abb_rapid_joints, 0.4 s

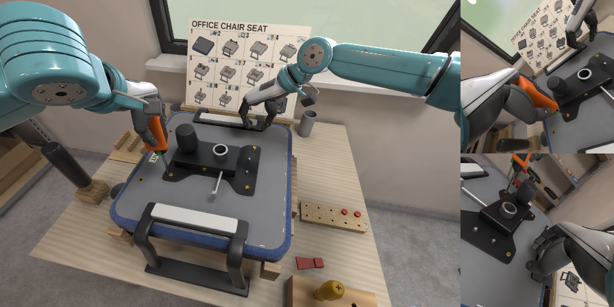R joints 100 40 -97 83 109 -51 -29, 574 -146 279, 0 0 -100, 43 90 1, 26, tips 15 26 124, 23 67 125, 6 67 125. L joints 90 35 -66 124 56 -99 68, 474 99 372, 4 1 -100, -98 18 -4, 35, tips 20 -20 124, 23 -71 125, 6 -69 124. Torso joints 291. Base. Camera 152 -11 644, 66 -9 -75, -14 -99 0
T_ROB_R: MoveAbsJ [100.2,40.3,-96.7,83.1,109.2,-50.9,-28.6], vmax, fine, tool0;
T_ROB_R: g_MoveTo 26.0;
T_ROB_R: Set_thumb [14.7,25.8,124.1];
T_ROB_R: Set_index [23.4,66.9,125.1];
T_ROB_R: Set_middle [6.5,66.8,124.7];
T_ROB_L: MoveAbsJ [90.2,34.7,-66.1,123.9,56.4,-99.0,68.0], vmax, fine, tool0;
T_ROB_L: g_MoveTo 34.9;
T_ROB_L: Set_thumb [19.9,-20.4,124.0];
T_ROB_L: Set_index [23.1,-71.4,125.5];
T_ROB_L: Set_middle [6.0,-69.3,124.2];
Set_torso [291.3];
Set_base [0.0,0.0,0.0];

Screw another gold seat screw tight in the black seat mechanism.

T_ROB_R: MoveAbsJ [100.2,40.2,-96.7,82.9,109.3,-50.9,-28.6], vmax, fine, tool0;
T_ROB_R: g_MoveTo 26.5;
T_ROB_R: Set_thumb [14.8,25.8,124.2];
T_ROB_R: Set_middle [6.5,66.2,124.7];
T_ROB_L: MoveAbsJ [89.3,35.0,-66.6,124.1,56.1,-98.4,68.0], vmax, fine, tool0;
T_ROB_L: g_MoveTo 19.7;
T_ROB_L: Set_thumb [21.0,-62.2,107.0];
T_ROB_L: Set_index [21.3,-48.0,117.9];
T_ROB_L: Set_middle [5.5,-50.1,116.1];
Set_base [-0.1,-0.1,0.0];
